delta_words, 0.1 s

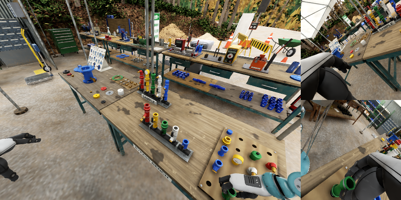R 319 555 122, -1 100 0, -89 0 45, 25, tips 15 27 124, 24 67 125, 7 67 125. L -431 391 181, -1 97 26, 3 26 -97, 96, tips 15 12 123, 21 -106 124, 4 -106 125. Base. Head -8 38. Camera 620, 0 61 79, 100 0 0

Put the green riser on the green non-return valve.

R left 12 up 34 away 16 close 16t501514496i499492498m500494498 L right 0 B500500500 E500500
